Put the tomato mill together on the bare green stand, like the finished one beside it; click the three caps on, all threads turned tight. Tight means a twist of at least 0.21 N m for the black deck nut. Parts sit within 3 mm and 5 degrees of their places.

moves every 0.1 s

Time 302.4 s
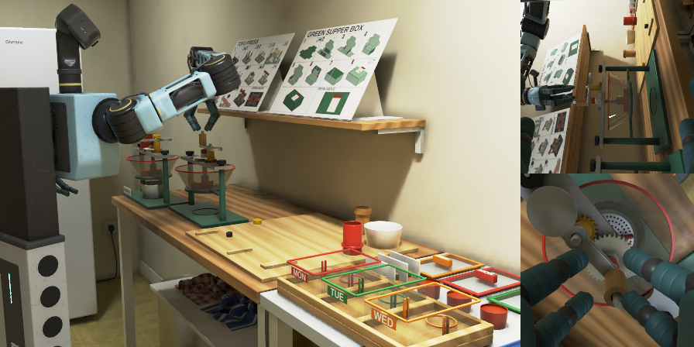C509 R451538706498600493403500524025t518479631i519520631m481520631r481480630e471497639 L339575712588496452504600500112t519566631i519434631m481434631r481566631e256519702

R508519433490519503500i500504501
R511525435489520504500t500499500
R513529438490520504500m500501500
R515534441490520505500
R515538443491520505500
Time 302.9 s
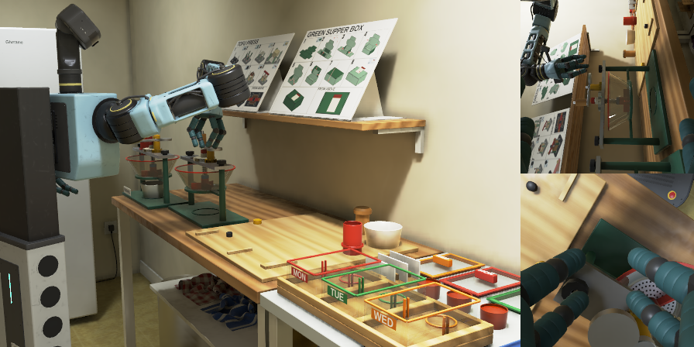C509 R456550679489598482414499551029t518477631i519523631m481523631r481477631e478505617 L339575712588496452504600500112t519566631i519434631m481434631r481566631e256519703

R515542445491520506500
R516544447491520506500
R516546449491519506500
R517548452492519506500
R517550454493519507500
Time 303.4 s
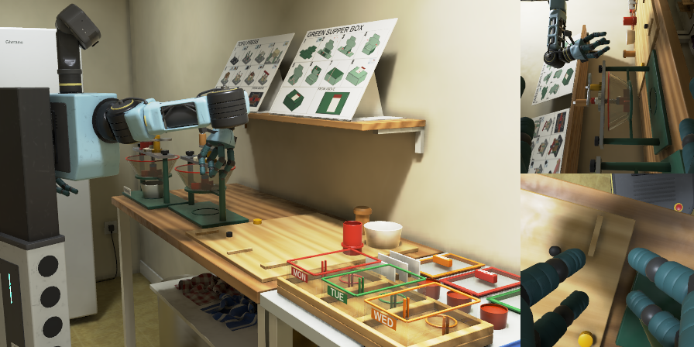C509 R463570657473593476432500574029t518477631i519523631m481523631r481477631e477518596 L339575712588497452504600500112t519566631i519434631m481434631r481566631e256519703

R518551456494519507500
R518551457494519507500
R518550460494518507500
R515542467496515506500
R511532475497512504500
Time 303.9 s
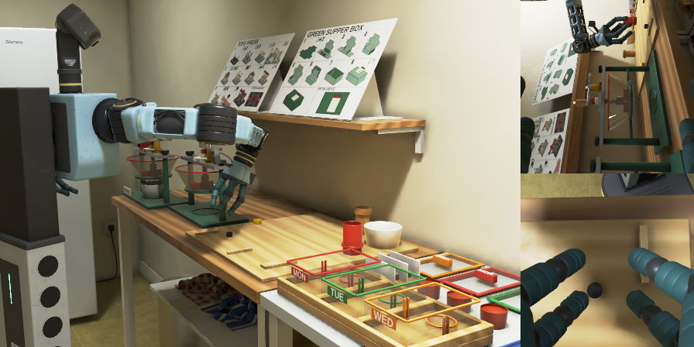C509 R471590641457587478454499589029t518477631i519523631m481523631r481477631e472527582 L339575712588497452504600500112t519566631i519434631m481434631r481566631e256519703

R506518485
R502508493499503500500
hold
R500500500
hold
R500501500
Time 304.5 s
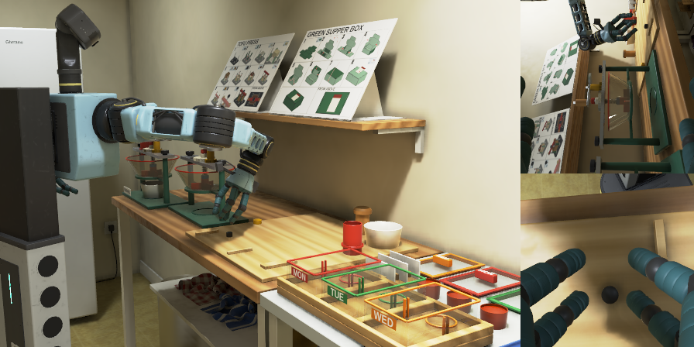C509 R472594638455587479458500591029t518477631i519523631m481523631r481477631e470528580 L339575712588497452504600500112t519566631i519434631m481434631r481566631e256519703

R500508501
R500515503
R500520503
R500520502500499500500
R500519501
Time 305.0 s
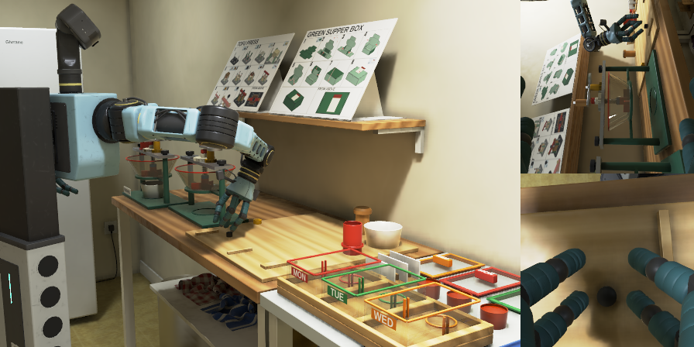C509 R472601639455587478457500590029t518477631i519523631m481523631r481477631e472528582 L339575712588497452504600500112t519566631i519434631m481434631r481566631e256519703

R500516500
R499511500
hold
hold
R500500499t500506500i500494500m500495500r500506500
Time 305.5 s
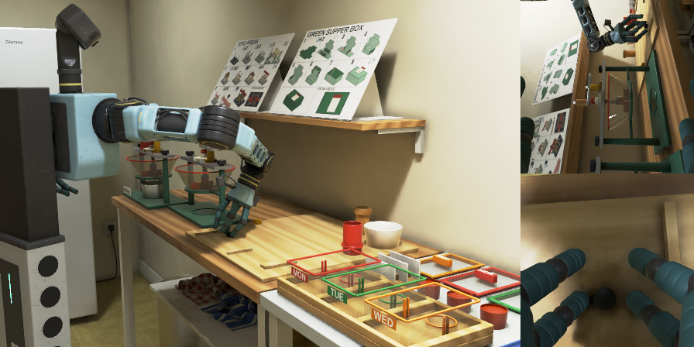C509 R472604639455587479457500590029t518477631i519522631m481523631r481477631e473529584 L339575712588497452504600500112t519566631i519434631m481434631r481566631e256519703

hold
Rt500506500m500495500
Rt500506500i500494500m500494500r500506500
Rt500506500i500494500m500494500r500506500
Rt500506500i500494500m500494500r500506500
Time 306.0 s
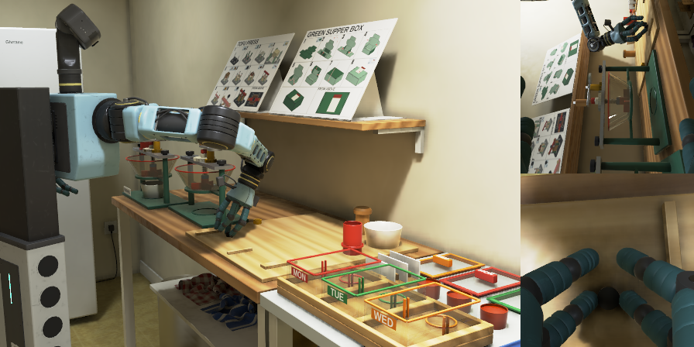C509 R472604639455587479457500590010t518488631i519513631m481517632r481485632e473529584 L339575712588497452504600500112t519566631i519434631m481434631r481566631e256519703

Rt500506500i500494500m500499500r500501500
Rt500506500i500494500r500500499
Rt500506500i500494500
Rt500501499i500498499m500497499r500503499
Rt500503498i500494497m500490497r500510497
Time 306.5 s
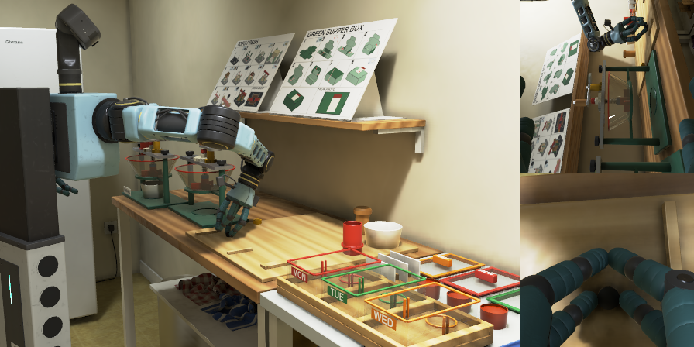C509 R472604639455587479457500590000t518494631i519508631m481517632r481485631e473529584 L339575712588497452504600500112t519566631i519434631m481434631r481566631e256519703

Rt500504498
Rt500508496i500488494m500484494r500515494
Rt500502499i500497499m500493498r500506498
hold
hold
R500491501i500497498
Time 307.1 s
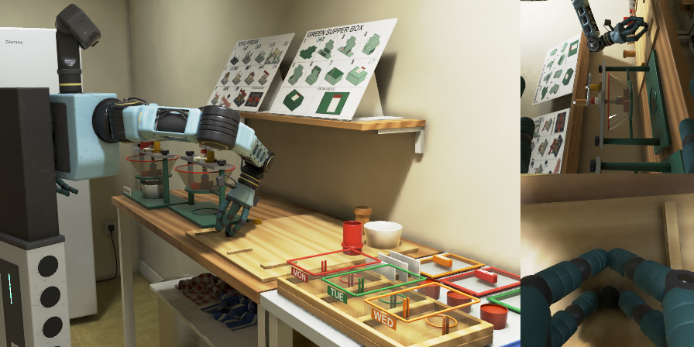C509 R472604639455587479457500590000t518494631i519507631m481516632r481486631e473529584 L339575712588497452504600500112t519566631i519434631m481434631r481566631e256519703

R501481503501498501500
R505473510506488502500
R508470516512477503500
R511469523517468503500e507489514 Le500500499
R512468527519463503500
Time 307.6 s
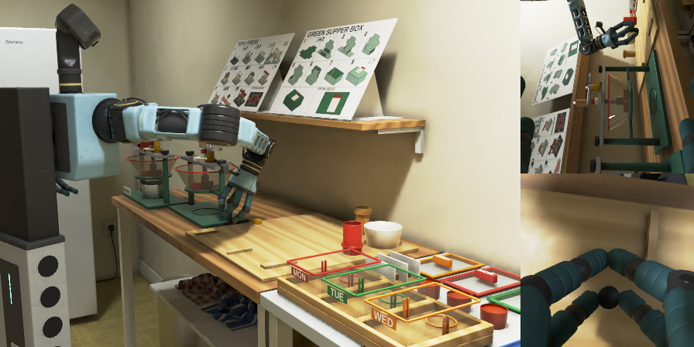C509 R475594644457588479439489578000t518494631i519507630m481516632r481486631e474527585 L339575712588497452504600500112t519566631i519434631m481434631r481566631e256519702

R511467528519461504500
R510468528519460504500
R508468528519460504500
R507468527519460504500
R505469527518459504500
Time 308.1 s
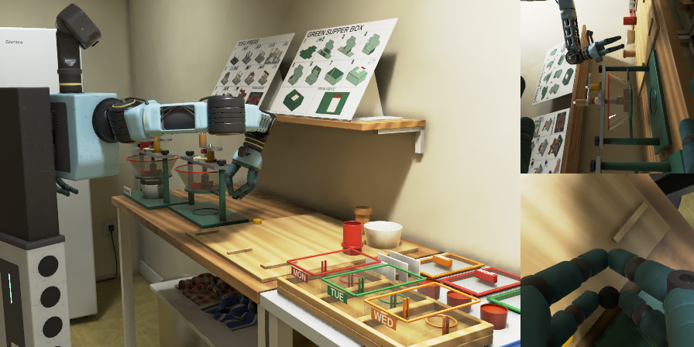C509 R479580656464591481408469525000t518494631i519507630m481516632r481486631e477522594 L339575712588497452504600500112t519566631i519434631m481434631r481566631e256519702

R503469526518459504500
R501470526518459504500
R500470525518459504500e503487517
R499471524517459504500
R498472524517459503500
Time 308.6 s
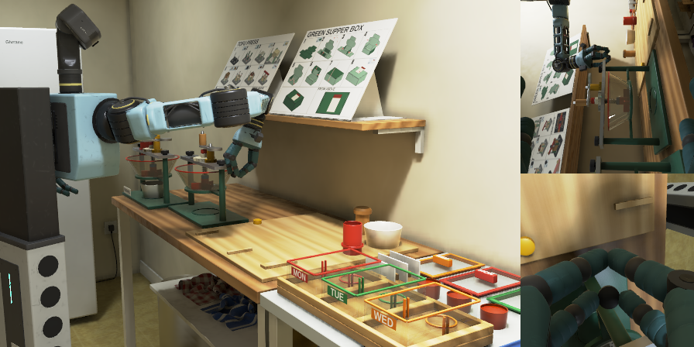C509 R480567668469594485416466459000t518494631i519507630m481516632r481486631e479517602 L339575712588497452504600500112t519566631i519434631m481434631r481566631e256519702

R496473523517459503500
R495474523517459503500
R493475522516458504500
R492476522516458503500
R491477521516458503500
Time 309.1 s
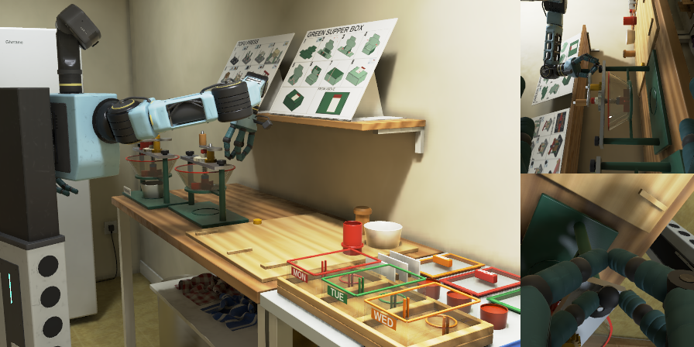C509 R478556678472595490459479411000t518494631i519507630m481516632r481486631e480514609 L339575712588497452504600500112t519566631i519434631m481434631r481566631e256519702

R491478521516459503500
R490479520516459503500e500493517
R489480520516459503500e499492515
R488481519516458503500
R487481519516458503500
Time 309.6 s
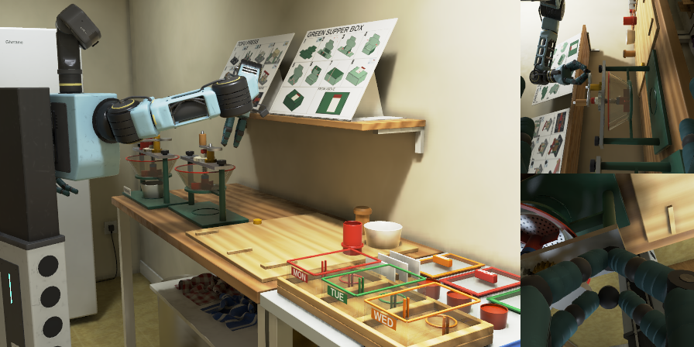C509 R474547688472596495520501402000t518494631i519507630m481516632r481486631e480511616 L339575712588496452504600500112t519566631i519434631m481434631r481566631e256519702

R487482518516458503500
R487484518517459503500
R487485517517459502500
R486486517517459502500
R485487516517458502500
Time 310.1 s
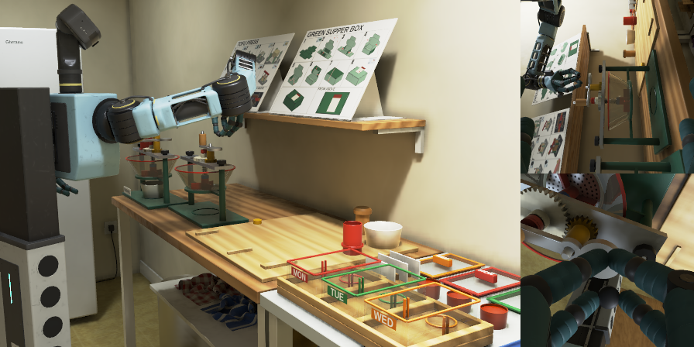C509 R468540696470595501573523436000t518494631i519507630m481516632r481486631e479511623 L339575712588496452504600500112t519566631i519434631m481434631r481566631e256519702

R484488516517458502500e498498515
R485489516517459502500
R485489516518459502500
R484490515518459502500
R484491514519459501500
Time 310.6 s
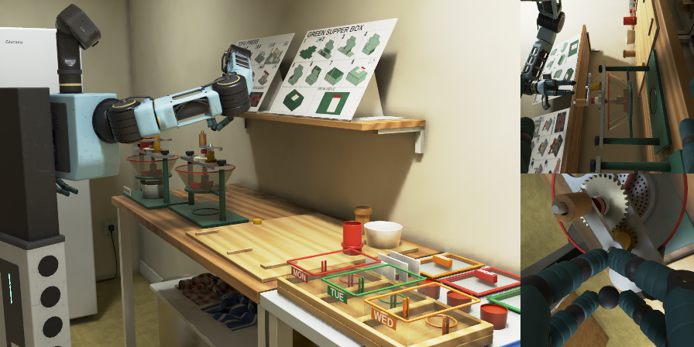C509 R461535704466594505594534498000t518494631i519507630m481516632r481486631e478511630 L339575712588496452504600500112t519566631i519434631m481434631r481566631e256519702

R484492514519460501500
R484493513519460501500
R484494513520460501500
R484495513520460501500e498505511
R484496513521460501500e498505511
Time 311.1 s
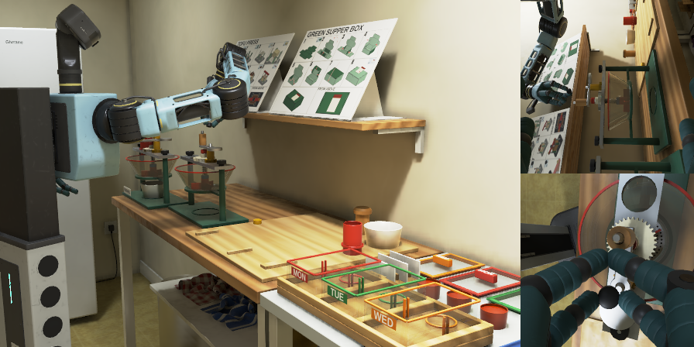C509 R454532710460591509575527560000t518494631i519507630m481516632r481486631e478513635 L339575712588496452504600500112t519566631i519434631m481434631r481566631e256519702

R484496512521461501500e498506510
R485498511522462501500e499509508
R487500509520465501500
R490505506515474501500
R493509504509484501500
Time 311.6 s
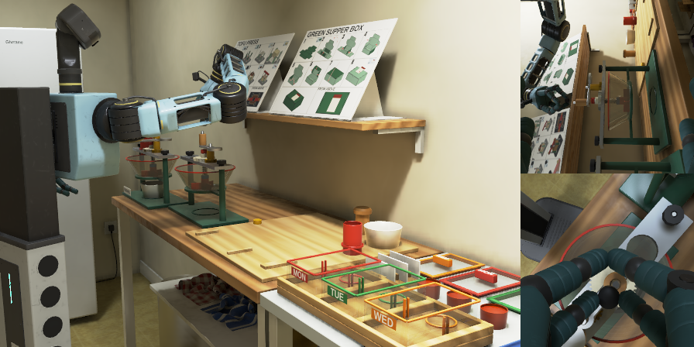C509 R448531715453587513532503595000t518494631i519507630m481516632r481486631e477516639 L339575712588496452504600500112t519566631i519434631m481434631r481566631e256519702

R496508501
R498504500502498500500
hold
hold
hold
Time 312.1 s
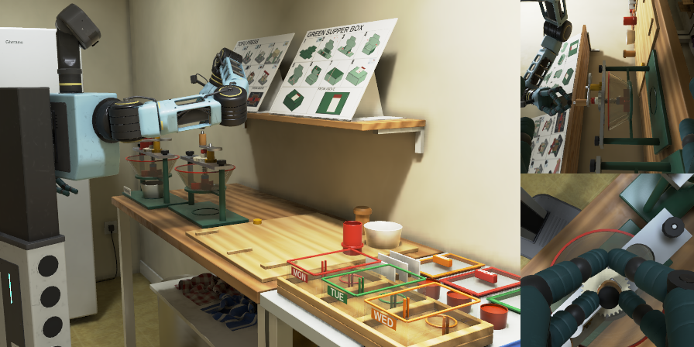C509 R447534716452587513526500597000t518494631i519507630m481516632r481486631e477518639 L339575712588496452504600500112t519566631i519434631m481434631r481566631e256519702

R501501499500500501500
R502501499501500503500
R502502499501500504500
R502502499502500504500
hold
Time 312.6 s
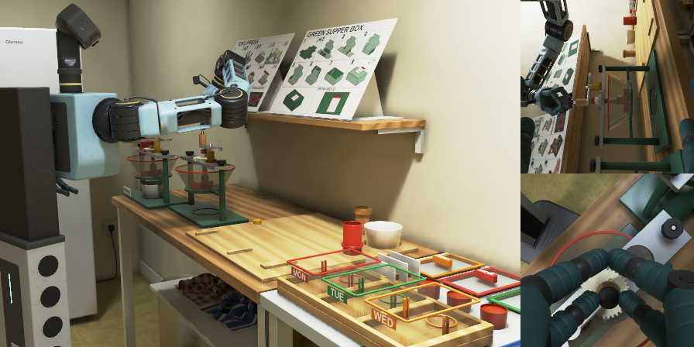C509 R448534716448584514526500597000t518494631i519507630m481516632r481486631e477519639 L339575712588496452504600500112t519566631i519434631m481434631r481566631e256519702

R500500499501500502500
R499501499
R499502499
R499503499499500499500
R499503500498500499500
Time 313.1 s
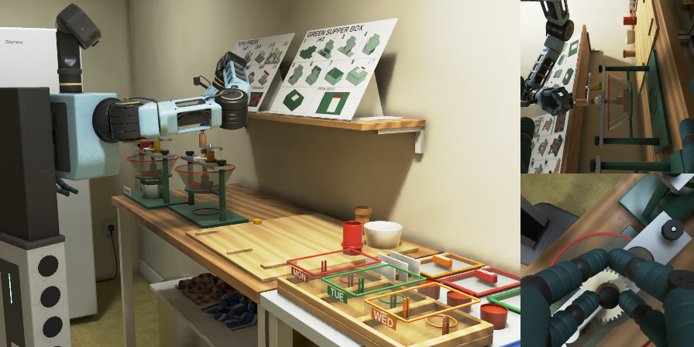C509 R447535717448584514526500597000t518494631i519507630m481516632r481486631e478520639 L339575712588496452504600500112t519566631i519434631m481434631r481566631e256519702

R499503501497500498500
R498503502496500498500
R498503502495500497500
R498503502495500497500
R498503501496500497500
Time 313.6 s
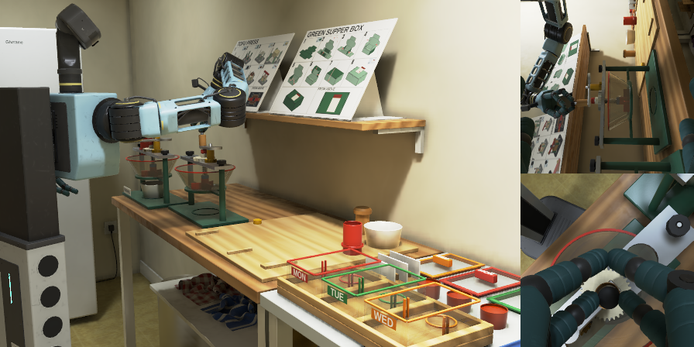C509 R447537718451587508526506596000t518494631i519507630m481516632r481486631e476519642 L339575712588496452504600500112t519566631i519434631m481434631r481566631e256519702

R499503500497500498500
R499503499
R500503499
R500503499
hold
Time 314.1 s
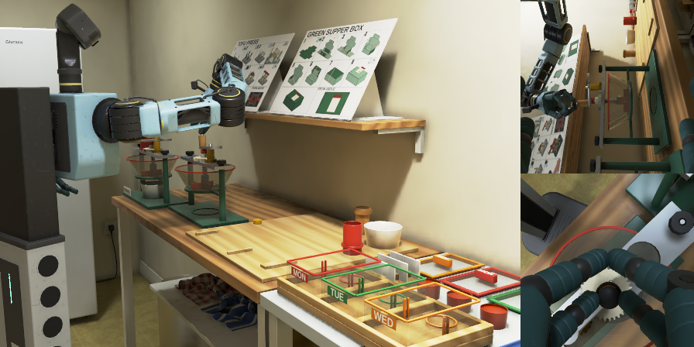C509 R447538718452587506526507596000t518494631i519507630m481516632r481486631e476519643 L339575712588496452504600500112t519566631i519434631m481434631r481566631e256519702

R500501498
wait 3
Rt500500499i500498499m500494498r500505498
Rt500494500i500505500m500499499r500500499
Rt500487501i500512501m500504500r500494500
Rt500485501i500514501m500506500r500492500
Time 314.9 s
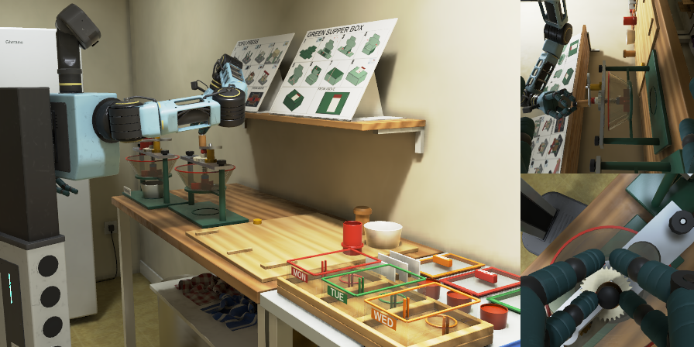C509 R447539718452587506526507596007t518488631i519511630m481517631r481485631e476519643 L339575712588496452504600500112t519566631i519434631m481434631r481566631e256519702

Rm500506500r500492500
Rt500495500r500496500
Rm500501500
hold
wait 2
R499499499500500495500
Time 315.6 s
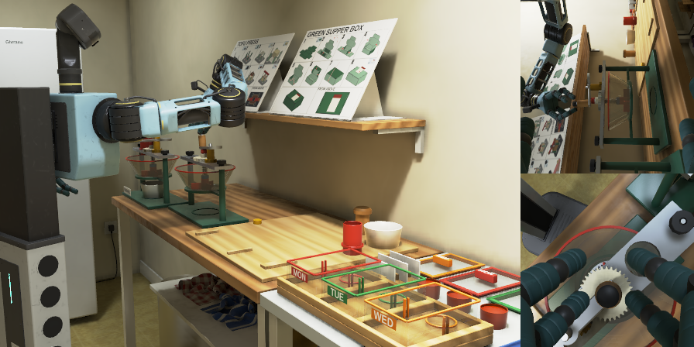C509 R447539718452587507526507596028t518478631i519522631m481522632r481478631e476519643 L339575712588496452504600500112t519566631i519434631m481434631r481566631e256519702

R497498499499500490500
R495497500498500483500
R494496500497500477500
R493495501496500473500e488472512
R494495501496500473500e486468510
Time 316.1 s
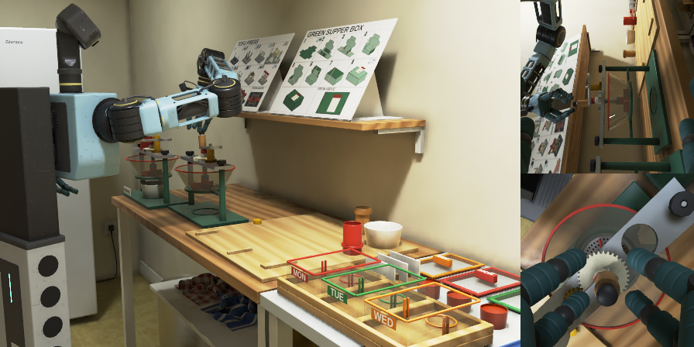C509 R445538719479598503528503596028t518478631i519522631m481522632r481478631e473513647 L339575712588496452504600500112t519566631i519434631m481434631r481566631e256519702

R494496500497500477500e486469509
R496497499498500482500t500505500i500495500m500494500r500505500e488475506
R498498499499500489500e492484503
Rt500505500i500495500m500494500r500505500
Rt500505500i500495500m500494500r500505500
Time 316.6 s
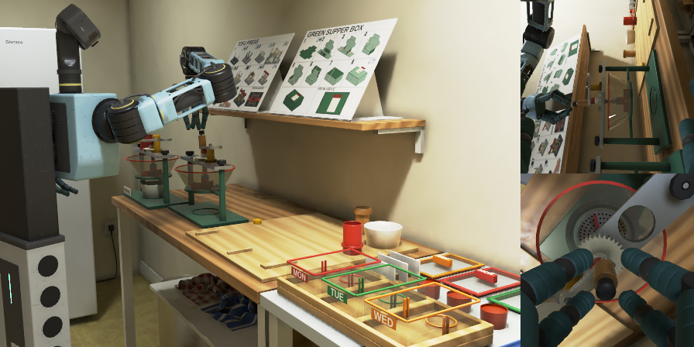C509 R444537719500600500528500596018t518483631i519517631m481516632r481483631e469503649 L339575712588496452504600500112t519566631i519434631m481434631r481566631e256519702

Rt500505500i500495500m500494500r500505500
R500499498t500505500i500495500m500494500r500505500
Rt500505500i500495500m500494500r500505500
Rt500505500i500495500m500494500r500505500
Rt500505500i500495500m500494500r500505500
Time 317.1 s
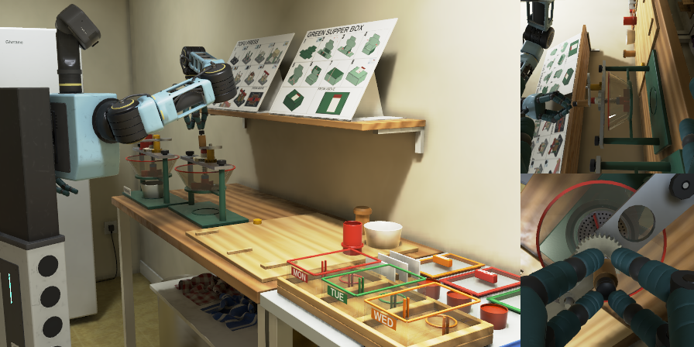C509 R444537719500600500528500596003t518491631i519510631m481507632r481490631e469503649 L339575712588496452504600500112t519566631i519434631m481434631r481566631e256519702

Rt500505500i500495500r500505500
Rt500503500m500498499
R500503498t500509496i500487494m500486493r500514494
R500505498t500520488i500471481m500470480r500530481
R500508498t500523485i500467476m500466475r500534476
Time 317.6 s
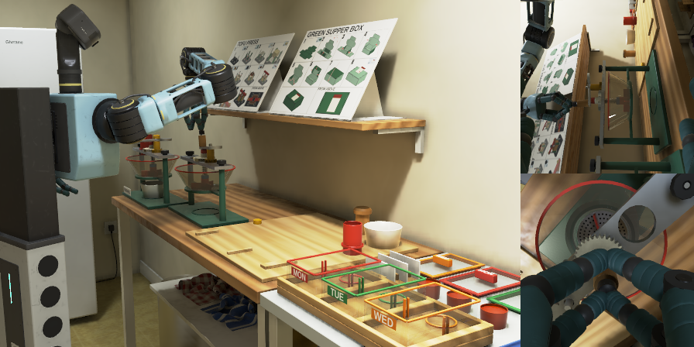C509 R444538719500600500528500596000t518496630i519506631m481504631r481494631e469503649 L339575712588496452504600500112t519566631i519434631m481434631r481566631e256519702

R501508498t500516491i500475485m500473483r500525484
R501510498t500509496i500485492m500483491r500516492
R501512499t500502499i500495497m500494497r500506497
Rt500500499i500498498m500497498r500503498
R502512499t500500499m500498499
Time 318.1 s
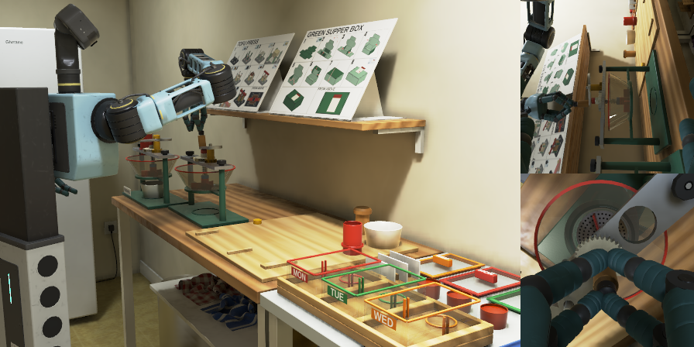C509 R444539719502600501528499596000t518494630i519507630m481502628r481490631e469504649 L338575712588496452504600500112t519566631i519434631m481434631r481566631e256519702

Rr500505497
Rm500500501r500505498
Rr500505498
hold
R502507499m500502502
R502504499r500505498
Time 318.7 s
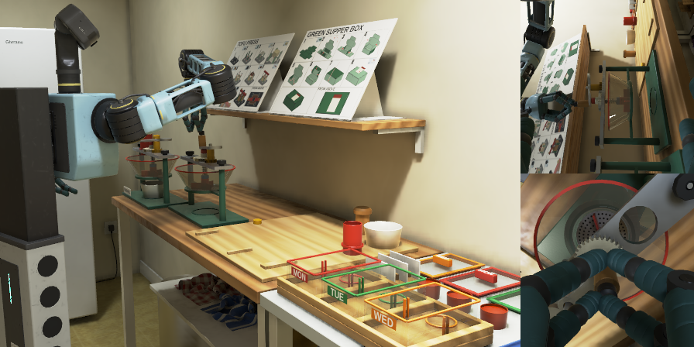C509 R444539719502600500528499596000t518494630i519507630m481500627r481489631e469504649 L338575712588496452504600500112t519566631i519434631m481434631r481566631e256519702

R502500499i500497499
R502496499m500502502
R501493499m500502502r500504498
R500493498t500496500i500503500m500508502r500498499
Rt500485501i500514501m500518503r500487501
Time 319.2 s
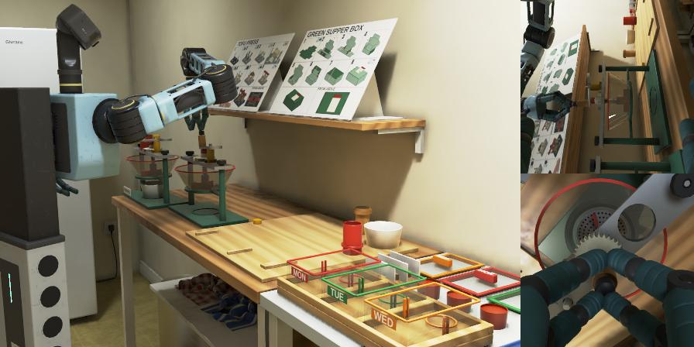C509 R445538719500600500528500596000t518493630i519507630m481505629r481490630e469503649 L339575712588496452504600500112t519566631i519434631m481434631r481566631e256519702

Rt500479501i500520501m500525502r500480501
hold
Rm500511500r500491500
R500500499t500498500
Ri500501500r500500499
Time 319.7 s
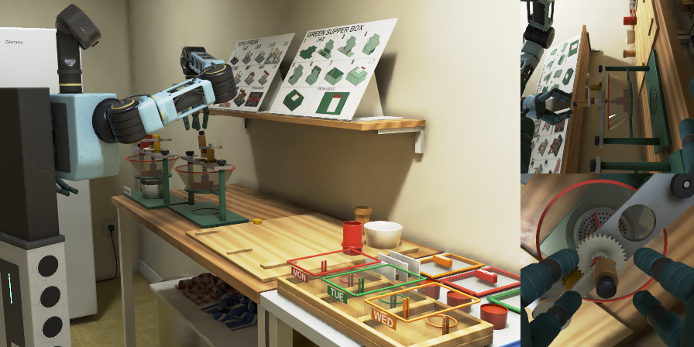C509 R444537719500600500528500596038t518472631i519527631m481528631r481472631e469503649 L339575712588496452504600500112t519566631i519434631m481434631r481566631e256519702

Rm500499500r500501500
Rr500501500
Rt500501500r500501500
hold
Rm500499500r500501500
Ri500499500
R500500498m500499500r500501500
R501505498r500501500
R501510497
R502515497
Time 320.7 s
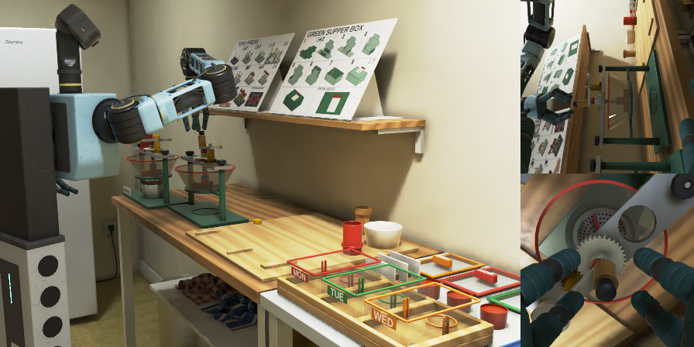C509 R444539719500600500528500596036t518474631i519526631m481527631r481474631e469504649 L339575712588496452504600500112t519566631i519434631m481434631r481566631e256519702

R502517496
R502517497
R501515497
R500510498
hold
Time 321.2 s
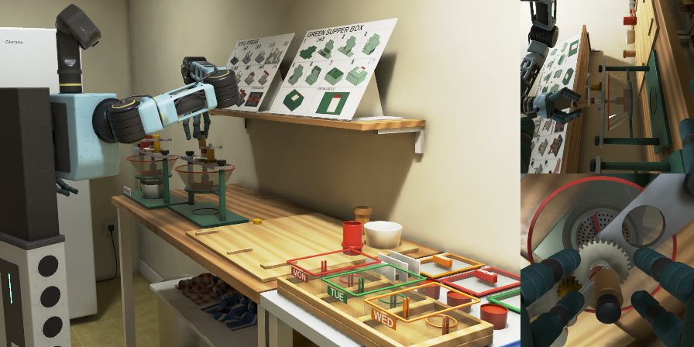C509 R445545718500600500528500596036t518474631i519526631m481527631r481474631e471507648 L339575712588496452504600500112t519566631i519434631m481434631r481566631e256519702

hold
Rt500505500i500494500m500495500r500505500
hold
Rt500505500i500494500m500495500r500505500
Rt500505500i500494500m500494500r500505500
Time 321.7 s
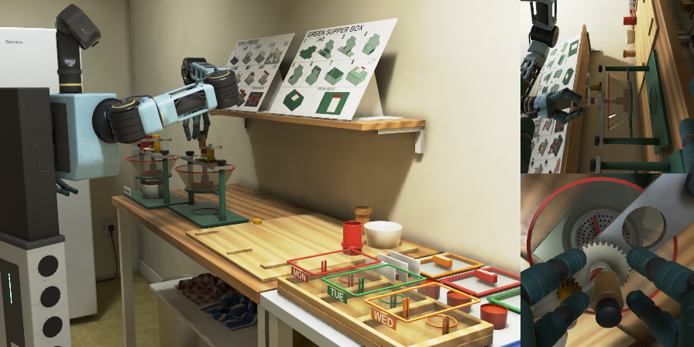C509 R445546718500600500528500596026t518478631i519521631m481522631r481478631e471507648 L339575712588496452504600500112t519566631i519434631m481434631r481566631e256519702

Rt500505500i500494500m500495500r500505500
Rt500505500i500494500m500495500r500505500
Rt500505500i500494500m500494500r500502500
Rt500505500i500494500m500499500r500500499
Rt500505500i500494500
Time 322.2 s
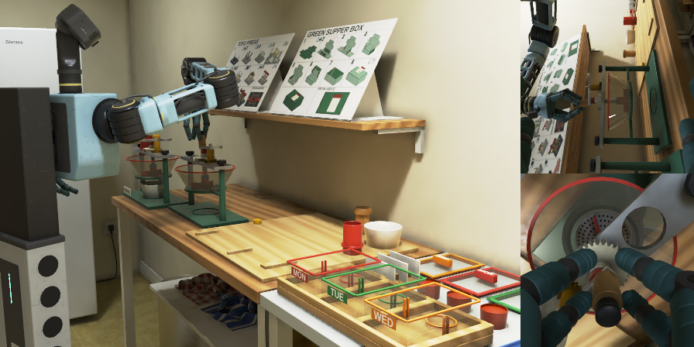C509 R445546718500600500528500596010t518486631i519513631m481518632r481481632e471507648 L339575712588496452504600500112t519566631i519434631m481434631r481566631e256519702

Rt500505500i500494500m500500499r500501500
Rt500505500i500494500r500501500
Rt500505500i500495500r500501500
Rt500505500r500500499
Rt500503498i500494497m500493498r500507498
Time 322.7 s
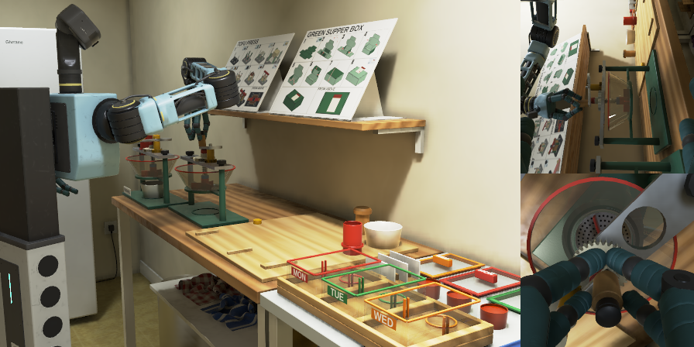C509 R445546718500600500528500596000t518493632i519506632m481519631r481480631e471507648 L339575712588496452504600500112t519566631i519434631m481434631r481566631e256519702

Rm500492498
Ri500495497m500494498r500506499
hold
hold
hold
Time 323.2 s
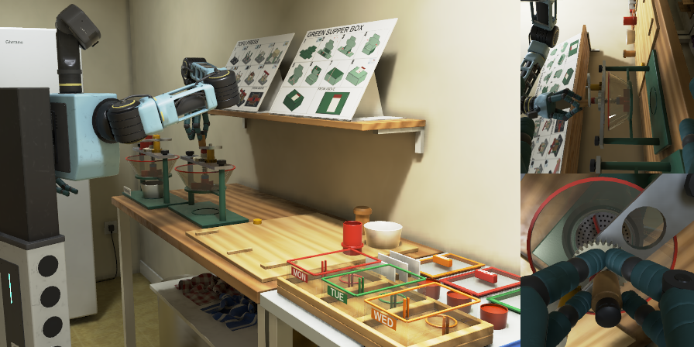C509 R445546718500600500528500596000t518492630i519505631m481517631r481481631e471507648 L339575712588496452504600500112t519566631i519434631m481434631r481566631e256519702

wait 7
Rt500501499i500497498
hold
hold
hold
hold
hold
Rt500502500
Ri500496499
hold
